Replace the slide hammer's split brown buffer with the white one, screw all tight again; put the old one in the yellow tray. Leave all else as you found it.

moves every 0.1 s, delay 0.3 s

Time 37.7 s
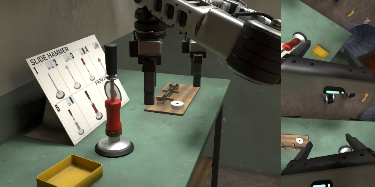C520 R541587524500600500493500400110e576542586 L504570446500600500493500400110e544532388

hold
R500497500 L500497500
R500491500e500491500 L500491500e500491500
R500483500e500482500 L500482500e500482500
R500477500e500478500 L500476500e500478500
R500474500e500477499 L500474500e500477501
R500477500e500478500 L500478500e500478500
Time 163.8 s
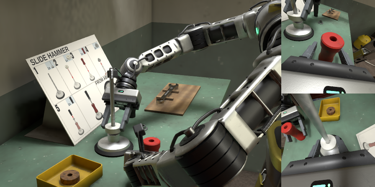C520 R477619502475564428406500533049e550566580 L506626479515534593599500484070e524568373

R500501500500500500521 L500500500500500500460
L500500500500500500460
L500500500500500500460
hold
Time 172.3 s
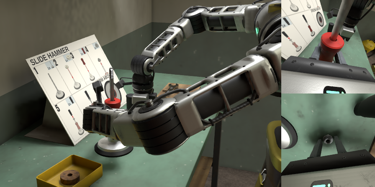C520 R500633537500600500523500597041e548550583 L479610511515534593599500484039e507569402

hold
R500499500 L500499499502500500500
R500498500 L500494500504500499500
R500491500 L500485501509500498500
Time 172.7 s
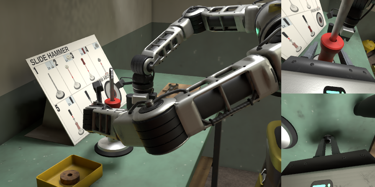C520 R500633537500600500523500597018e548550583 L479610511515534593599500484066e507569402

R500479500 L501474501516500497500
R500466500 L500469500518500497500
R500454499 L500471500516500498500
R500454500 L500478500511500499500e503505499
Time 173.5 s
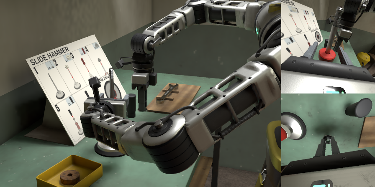C520 R500614537500600500523500597018e550541586 L479594511516504599599500484066e512577400

hold
hold
hold
hold
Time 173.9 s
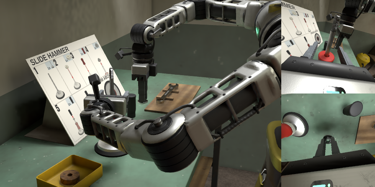C520 R500608537500600500523500597018e551538587 L479593511516504599599500484066e511576400

L499501501
hold
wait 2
R499496499500494500500 L500500500500500500460
R498491497500487500500 L500500500500500500460
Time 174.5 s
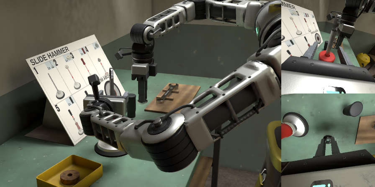C520 R500608537500600500523500597018e551538587 L479593512516504599599500484066e511576400

R497484495500476500500 L500500500500500500460
R496478493500466500500 L500500500500500500474
R494473492500458500500
R493470491500453500500
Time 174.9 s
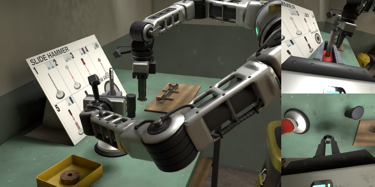C520 R500605536500600500509500600018e550538586 L479593512516504599599500484013e511576400

R493469490500452500500 L500502500
R494469490500452500500e493486491 L500505500
R494469491500451500500e494485491 L500508500
R493469491500451500500 L500511500
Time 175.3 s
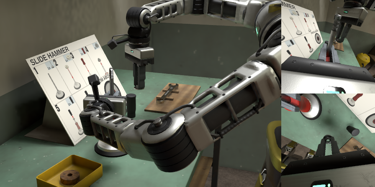C520 R497593533500600500446500584018e548534584 L479593512516504599599500484012e511576400

R492470490500451500500
R492470490500451500500
R492470491500451500500
R492470491500451500500
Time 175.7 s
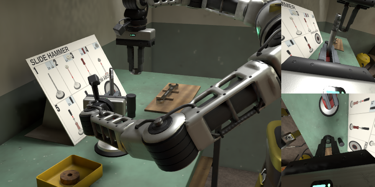C520 R495579528500600500403500525018e546528580 L479593512516504599599500484012e511576401

R492470491500451500500
R491470490501451500500
R489472487501451500500e492484480
R486476482500451500500e492479475
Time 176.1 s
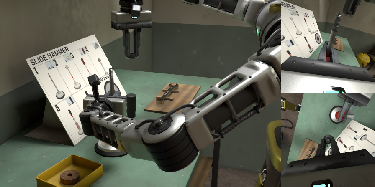C520 R491564523500600500417500444018e541523573 L479593512516503599599500484012e511576401

R481482475500453500500e488485468
R477489469500456500500
R479497471500464500500
R483503477500474500500
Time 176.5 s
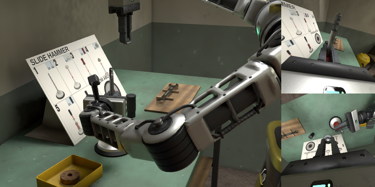C520 R487553517500600500468500405018e539517566 L479593512516503599599500484012e511577401

R489505487500485501500
R494505495500494501500
R497504500
hold
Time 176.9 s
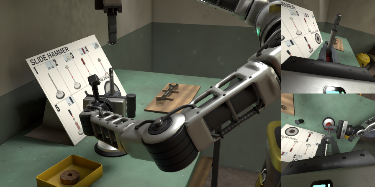C520 R479552505500600500516500401018e532516550 L479593512516503599599500484012e511577401

hold
hold
R499500500
hold
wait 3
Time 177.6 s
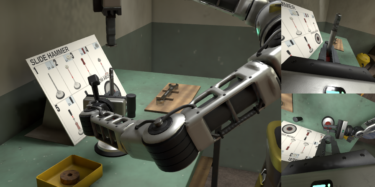C520 R478553504499600500519500402018e532517549 L479593512516503599599500484012e511577401

R498501501
R497501501
hold
R498501501
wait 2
R498507501
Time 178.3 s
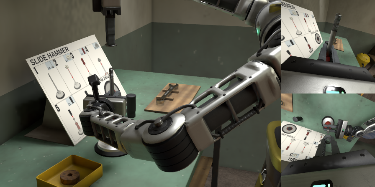C520 R478553504499600500519500402018e531517549 L479593512516503599599500484012e511577401

R498514501
R498521501
R498526501
R497527501
R498524501
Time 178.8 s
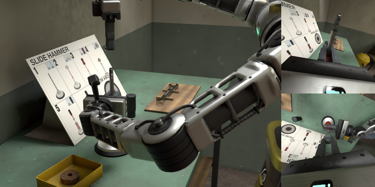C520 R478557504499600500519500402018e531518550 L479593512516503599599500484012e511577401

R498519501
R499513501
R499508501
R499507501
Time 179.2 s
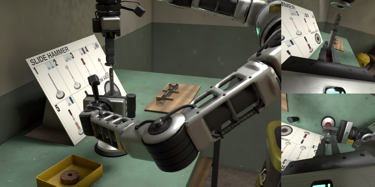C520 R477569505499600500519500402018e530525552 L479593512516503599599500484012e511577401

L500512500
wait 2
R499499501
R499489501
R499474500
R499465500
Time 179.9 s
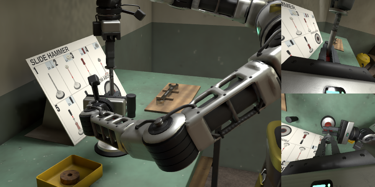C520 R477569505499600500519500402018e530525553 L479593512516503599599500484012e511577401

R499469500
R498479500
R498490500
hold
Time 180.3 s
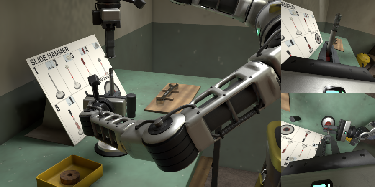C520 R477560505499600500519500402018e531520551 L479593512516503599599500484012e511577401

R499501501
hold
hold
hold
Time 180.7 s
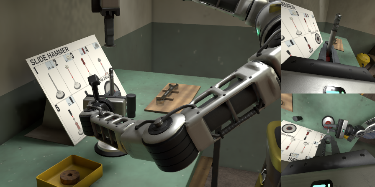C520 R477554505499600500519500402018e531517549 L479593512516503599599500484012e511577401

hold
R499506501
R499513501
R498521500
R499526500
R499527501
